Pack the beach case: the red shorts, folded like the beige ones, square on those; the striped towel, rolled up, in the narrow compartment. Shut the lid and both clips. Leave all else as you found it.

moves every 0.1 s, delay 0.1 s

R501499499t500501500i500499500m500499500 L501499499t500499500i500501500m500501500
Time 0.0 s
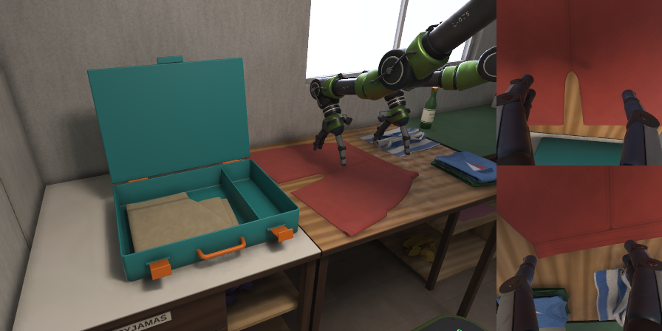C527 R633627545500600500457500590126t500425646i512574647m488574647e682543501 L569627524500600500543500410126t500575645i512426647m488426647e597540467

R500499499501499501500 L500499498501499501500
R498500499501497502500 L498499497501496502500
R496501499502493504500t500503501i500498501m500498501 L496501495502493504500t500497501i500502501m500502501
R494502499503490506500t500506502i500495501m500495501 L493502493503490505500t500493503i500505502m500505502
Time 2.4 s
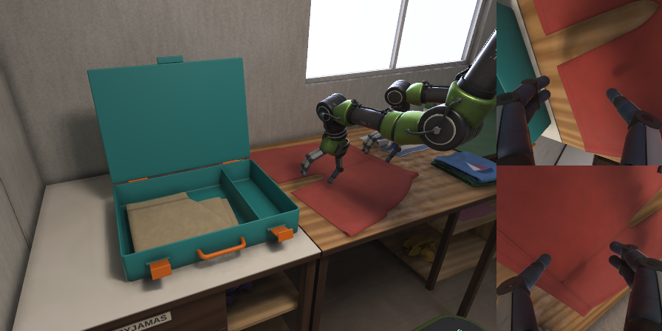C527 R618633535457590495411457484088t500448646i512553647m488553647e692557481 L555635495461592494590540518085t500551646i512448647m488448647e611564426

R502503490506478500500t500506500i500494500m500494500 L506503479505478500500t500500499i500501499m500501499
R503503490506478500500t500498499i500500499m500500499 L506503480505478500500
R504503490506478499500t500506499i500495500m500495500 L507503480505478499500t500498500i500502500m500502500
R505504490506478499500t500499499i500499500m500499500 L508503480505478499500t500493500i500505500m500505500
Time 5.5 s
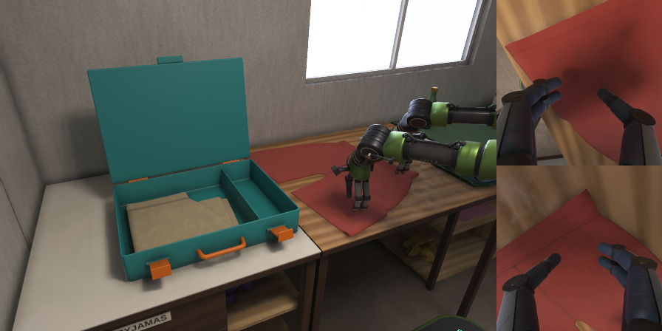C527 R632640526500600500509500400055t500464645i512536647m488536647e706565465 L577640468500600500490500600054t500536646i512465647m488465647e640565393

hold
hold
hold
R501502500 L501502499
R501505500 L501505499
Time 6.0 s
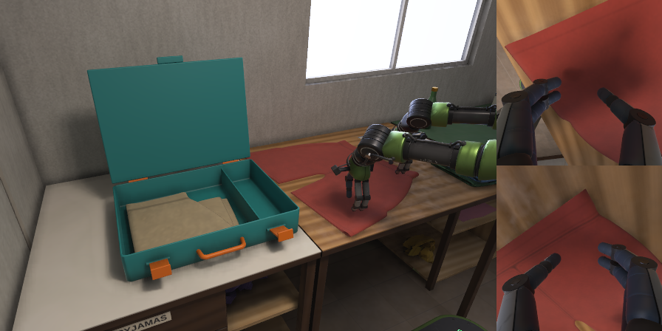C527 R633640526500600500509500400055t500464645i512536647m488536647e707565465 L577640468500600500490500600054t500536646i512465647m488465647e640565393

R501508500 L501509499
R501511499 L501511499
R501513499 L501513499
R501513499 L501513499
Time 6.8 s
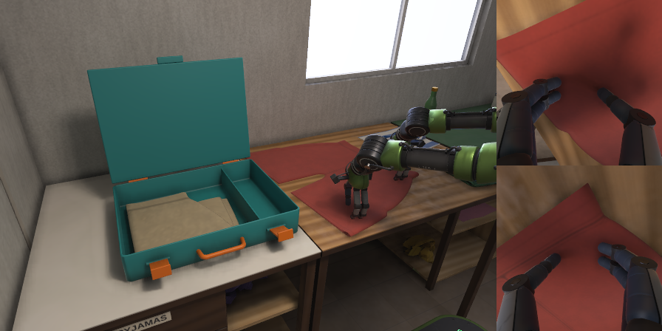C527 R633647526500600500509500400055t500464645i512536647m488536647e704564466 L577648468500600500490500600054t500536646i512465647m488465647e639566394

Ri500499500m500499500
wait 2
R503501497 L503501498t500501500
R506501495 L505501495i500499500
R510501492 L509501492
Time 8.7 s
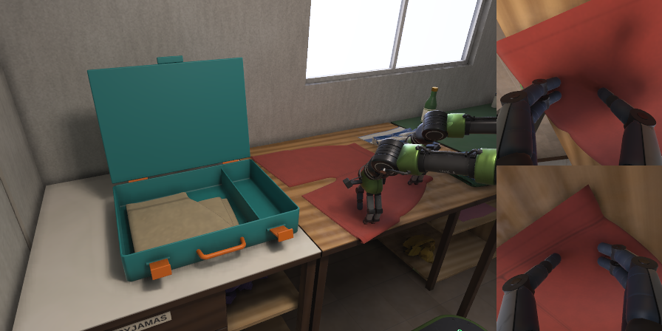C527 R642648518500600500509500400054t500464646i512535646m488535646e716567459 L585648462500600500491500600054t500536646i512464646m488465647e645563388

R502498499 L502498499498500499500
R502494499 L501494499496500498500i500499501
R501485500 L500485502493500497500
R500476503500499500500i500499500m500500501 L497476505491500496500i500501500
R497469511i500499500m500499500 L488469516494499497500m500501500
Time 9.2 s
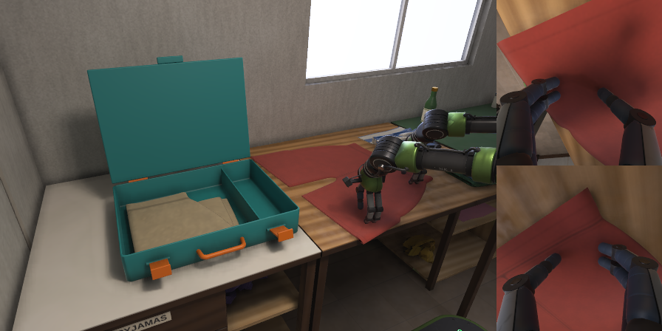C527 R643646518500600500509500400055t500464646i512536646m488536646e717567459 L585646462502600496491504599056t500536646i512463647m488464647e644564388

R494467520500498500500 L478467526499498499500
R490468527500498500500 L470468536502498501500i500501500
R489471531500498500500 L467471541503498502500
R488475532 L466474544
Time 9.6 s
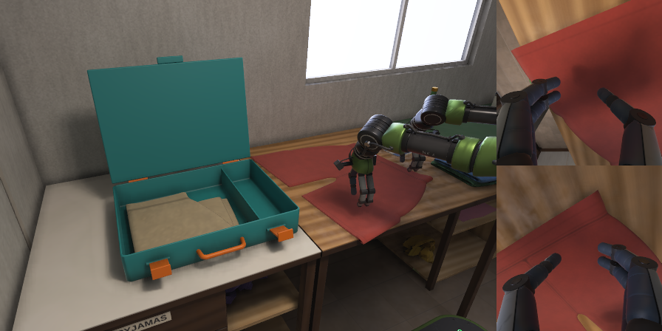C527 R641635524500600500511500401054t500464646i512535647m488535647e715567461 L579635469504600492489508599055t500536646i512464647m488465647e637566394

R489477533500499500500t500499500m500501500 L466477545503498502500t500501500
R489480533500498500500 L467480546
R489482534i500501500 L468482547503498501500i500499500m500499500
R488485535500497500500t500499500 L468484549502498501500
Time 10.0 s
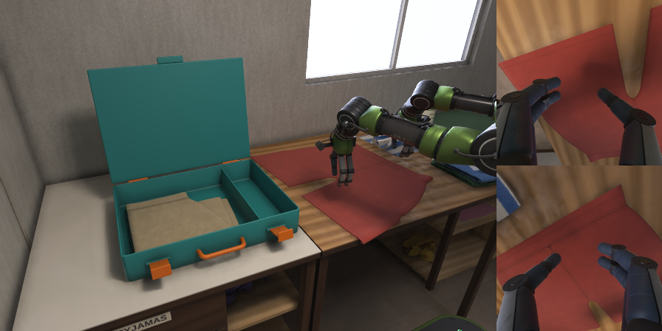C527 R636627536500600500513500401055t500464645i512535647m488536646e708565467 L566627485502600495487505599055t500537646i512465647m488465647e625567407

R488486536t500499500m500501500 L468486549502498501500t500501500
R488488536501498500500 L468487550502498501500i500499500m500499500
R488489535501498500500 L469488550502498501500
R488490535 L469489551502498501500
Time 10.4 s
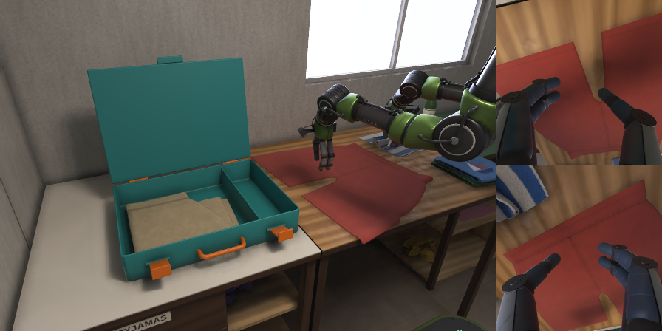C527 R632622548500600500515499401056t500463645i512536646m488536646e700562475 L554622503502600497485503599056t500537646i512464647m488464647e613565421

R488490536500498501500t500499500i500501500m500501500 L470490551501498501500t500501500i500499500m500499500
R488490536500498501500 L470490551502498501500
R489491536t500499500 L470491550i500499500
R489492532501499500500i500501500 L473492545502499501500
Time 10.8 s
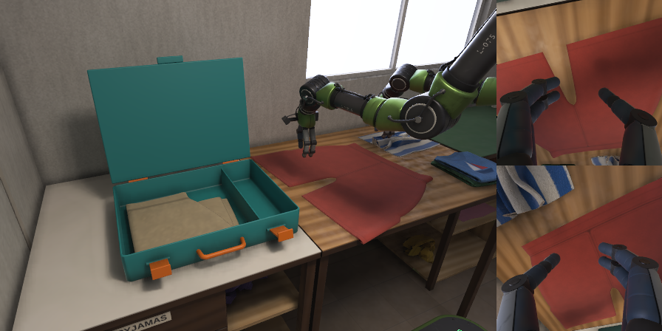C527 R627619561500600499518499402057t500462645i512536646m488537646e693557485 L543619521501600498482502598057t500538646i512463647m488463647e600559438

R491494527501499500500 L478493539501499501500
R494495520 L484494529501499501500
R496496514 L489495521501499501500
R499497507 L494496511
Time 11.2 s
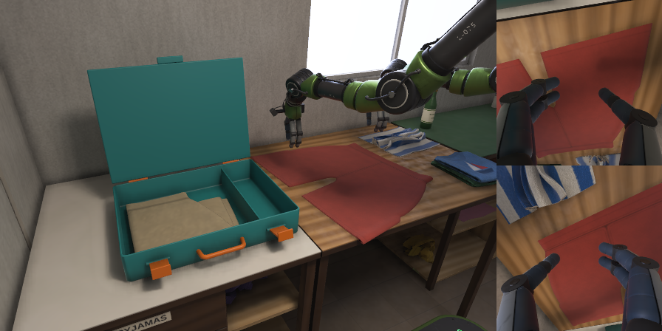C527 R623617572500600500519500402058t500462645i512537646m488537646e687550493 L534617536501600499481501598058t500538646i512463647m488463647e590549451

hold
hold
L501499499
hold
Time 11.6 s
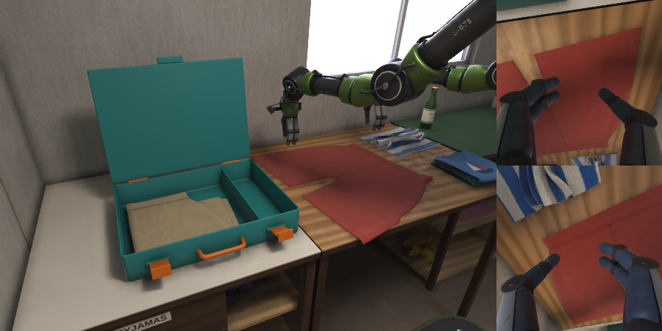C527 R622616574500600500519500402058t500462645i512537646m488537646e686549494 L532616539500600500480500598058t500538646i512463647m488463647e588546454

hold
R501499500
hold
Re498501503 Le499502502
hold
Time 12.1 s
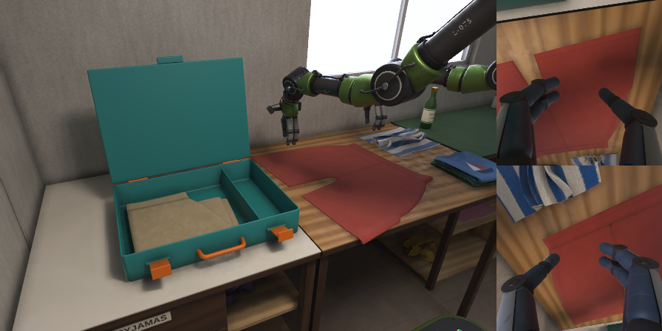C527 R622616574500600500519500402058t500462645i512537646m488537646e686549494 L532617539500600500480500598058t500538646i512463647m488463647e588546454

Re499507502 Le500507501
Re499508502 L501498500e499508501
Re499510501 Le500510501
R501498499500499500500e499510502 Le499511501
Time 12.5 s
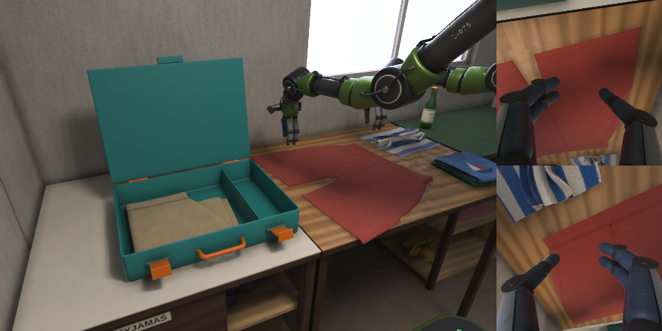C527 R622616574500600500519500402058t500462645i512537646m488537646e686551494 L532617539500600500480500598058t500538646i512463647m488463647e589549454

Re499511502 L501498499e500512501
Re499513502 Le500514501
Re499514502 Le500515501
Re499515502 Le499516502
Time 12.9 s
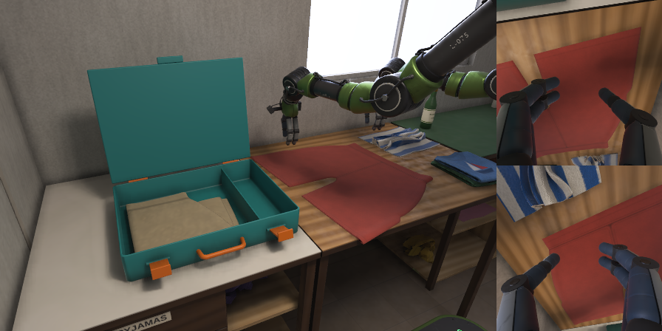C527 R622616574500600500520500402058t500462645i512537646m488537646e686556494 L532616539500600500480500598058t500538646i512463647m488463647e589553453

Re498516503 Le499517502
Re498517503 Le499518502
Re498518503 Le499519502
Re498519503 Le499520503
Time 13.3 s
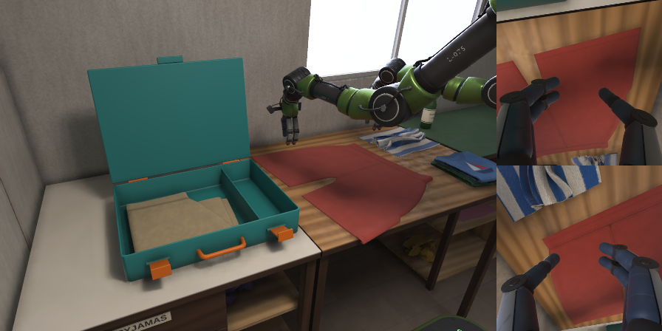C527 R622616574500600500520500402058t500462645i512537646m488537646e686562494 L532616539500600500480500598058t500538646i512463647m488463647e589560453

Re497520504 Le498520503
Re497520504 Le498521504
Re496520505 Le498521504
Re496520505 Le497521504
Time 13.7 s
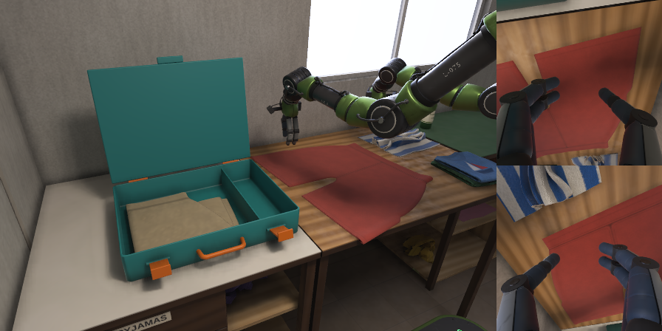C527 R622616574500600500520500402058t500462645i512537646m488537646e686570494 L532616539500600500480500598058t500538646i512463647m488463647e589568453

Re496520505 L501498500e497520505
Re496520505 Le497520505
R501498500e495519506 Le496520505
Re495519506 Le496520505
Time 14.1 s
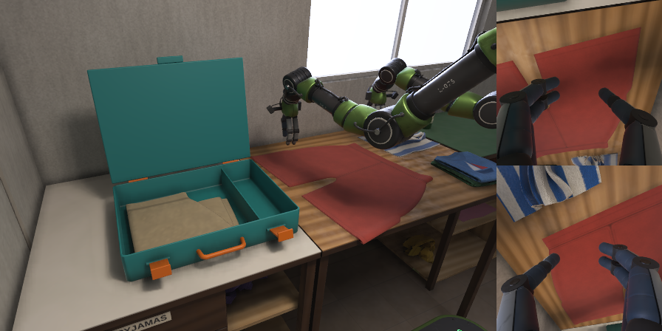C527 R622616574500600500520500402058t500462645i512537646m488537646e685580496 L532616539500600500480500598058t500538646i512463647m488463647e588577455

Re495519506 Le496520506
Re495519506 Le496519506
Re495519506 Le496519506
Re494518507 Le495518507
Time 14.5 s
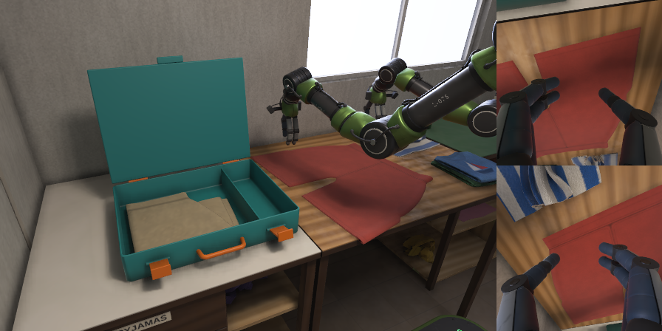C527 R622616574500600500520500402058t500462645i512537646m488537646e684585497 L532616539500600500480500598058t500538646i512463647m488463647e587583456

Re494518507 Le495518507
Re494518507 Le495518507
Re494518507 Le495518507
Re493517508 Le495517508
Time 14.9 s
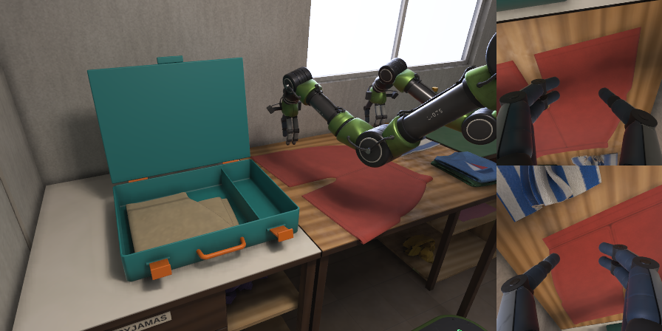C527 R622616574500600500520500402058t500462645i512537646m488537646e682592498 L532616539500600500480500598058t500538646i512463647m488463647e586590457

Re493517508 Le495517508
Re493517508 Le495517508
Re493516508 Le494516508
R501500499e493515508 Le494516508
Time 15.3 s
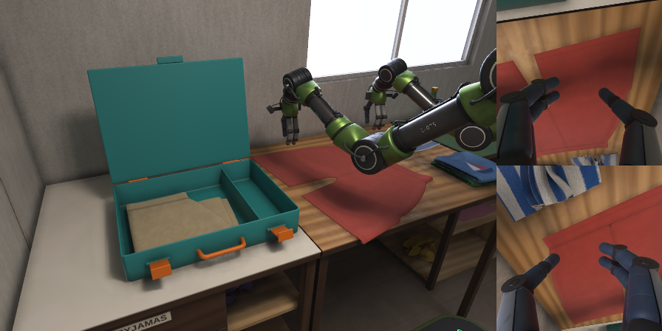C527 R622616574500600500520500402058t500462645i512537646m488537646e679600501 L532616539500600500480500598058t500538646i512463647m488463647e584598460

Re493515508 Le494515508
Re493515508 Le494515508
Re493514508 Le494515508
Re493514508 Le494514508
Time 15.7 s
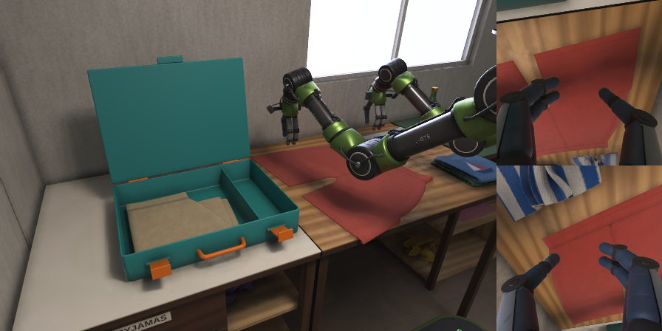C527 R622616574500600500520500402058t500462645i512537646m488537646e678605503 L532616539500600500480500598058t500538646i512463647m488463647e582603462

Re493513508 Le494514508
Re493513508 Le494513508
Re493512509 Le494513508
Re493512508 Le494512508
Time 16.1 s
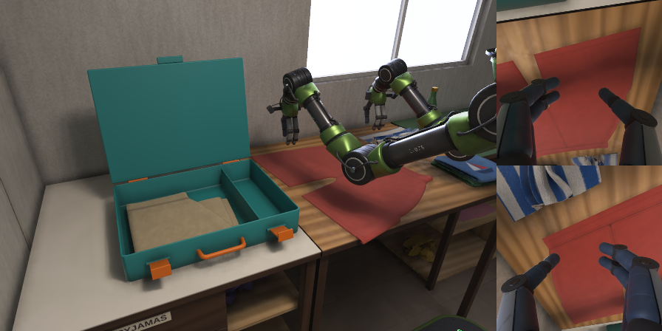C527 R622616574500600500520500402058t500462645i512537646m488537646e675610505 L532616539500600500480500598058t500538646i512463647m488463647e580608465

Re494510508 Le495511507
Re495509507 Le496509506
Re496507506 Le496508506
Re496507505 Le497507505
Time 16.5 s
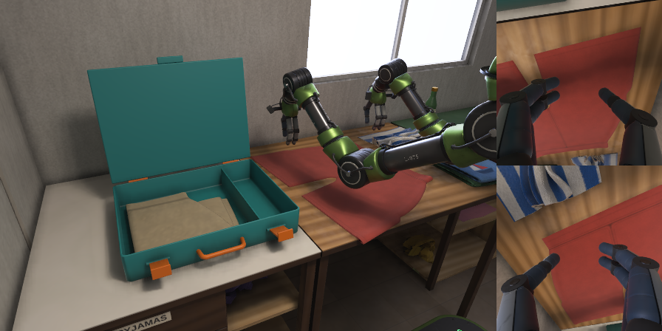C527 R622616574500600500520500402058t500462645i512537646m488537646e673614508 L532616539500600500480500598058t500538646i512463647m488463647e578612467

Re497506505 L502500499e497506504
R501500500e497505504 Le498505504
Re498504504 Le498504504
hold
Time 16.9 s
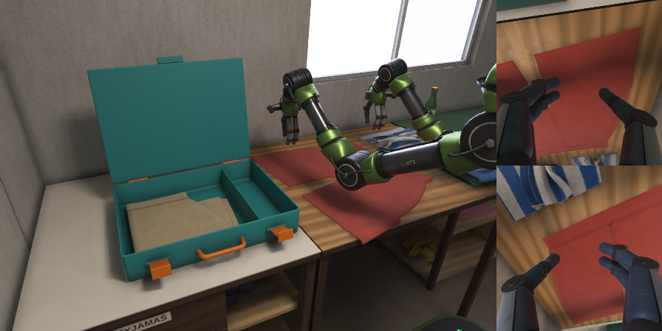C527 R622616574500600500520500402058t500462645i512537646m488537646e671617509 L532616539500600500480500598058t500538646i512463647m488463647e577614469

R502500499e498503503 Le498503503
Re498503503
L501500499
hold
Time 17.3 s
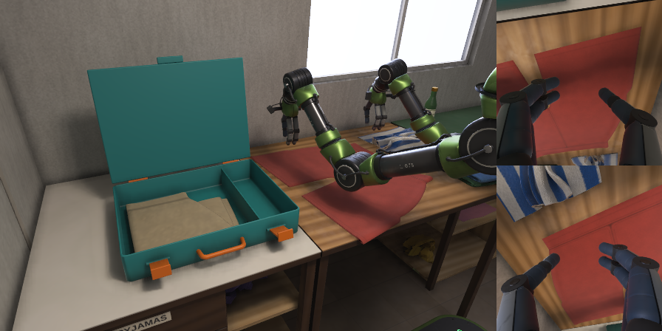C527 R622616574500600500520500402058t500462645i512537646m488537646e671618510 L532616539500600500480500598058t500538646i512463647m488463647e577616469

hold
hold
R500501501 L500501502
R499503504 L498502506
R497505507500499500500 L495504510500499500500
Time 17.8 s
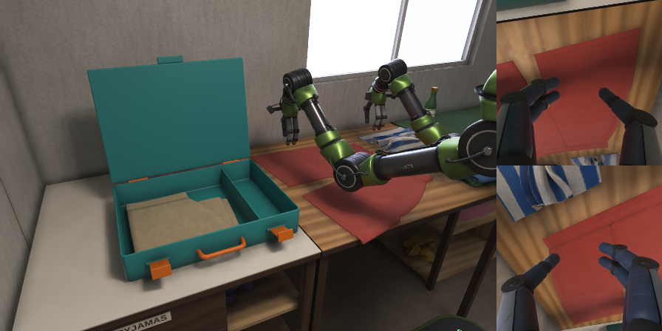C527 R622616574500600500520500402058t500462645i512537646m488537646e671618510 L532617539500600500480500598058t500538646i512463647m488463647e576616470

R496507509500498500500 L493506514500498500500
R495509511500497500500 L491509517
R493511513500497501500 L489511521500498501500
R492515515500496501500 L487513524501497501500
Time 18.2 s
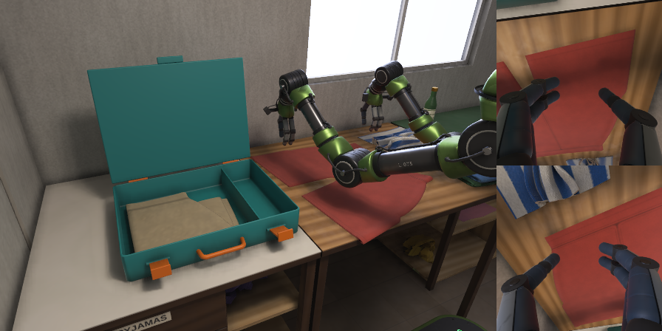C527 R620619578501600500522500403058t500462645i512537646m488537646e671617511 L529619545501600500479500598058t500538646i512463647m488463647e576613471

R491518516500495501500 L486517527501496501500
R491521516500495500500 L485519528501496501500
R491522515500495500500 L486522527500497500500t500499500i500501500m500501500
R492525514500495500500t500505500i500497500m500497500 L487524526500497500500t500495500i500504500m500504500
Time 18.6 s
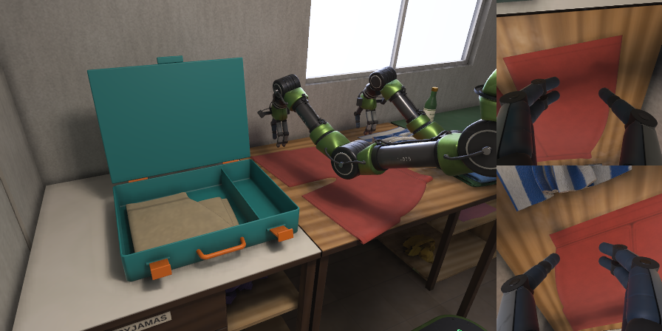C527 R617626583500600499528499404058t500462645i512537646m488537646e671616513 L523626554500600500474500597058t500538646i512463647m488463647e575608474

R493527512500495501500t500503500 L488527524t500497500i500503500
R494529510500495500500t500505500i500496500m500496500 L489528522500498501500t500495499i500504499m500504499
R495529508499496500500t500512498i500490499m500490499 L491528519499498500500t500488497i500510498m500510498
R496526505499497500500t500502500i500498500m500498500 L494525514t500497500i500502500m500502500
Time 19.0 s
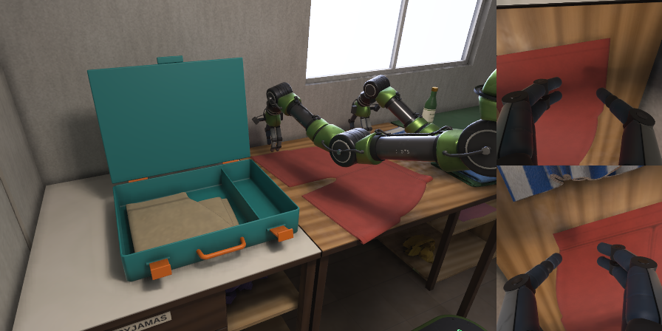C527 R614636588501600499533499406050t500466645i512534646m488534646e672616513 L519635563501600499472501596049t500533645i512467646m488468646e573600478

R498522503499497500500t500509498i500493499m500493499 L497522508500498500500t500492499i500507500m500507500
R500520502t500496501i500502501m500502501 L499520503t500505501i500498501m500497501
R500518501 L500518500t500504501
R501516500 L501515499
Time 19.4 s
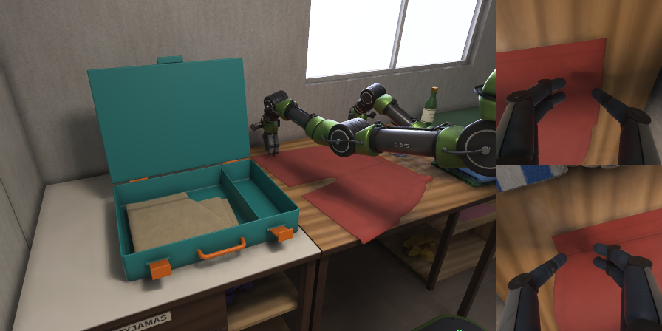C527 R612645589501600498536497407043t500470645i512530647m488530647e673617513 L517645566501600498470502595043t500530645i512471646m488470646e572592480

R501512499i500501500 L502511499
R501507499 L502506499i500499500
hold
Lt500501500
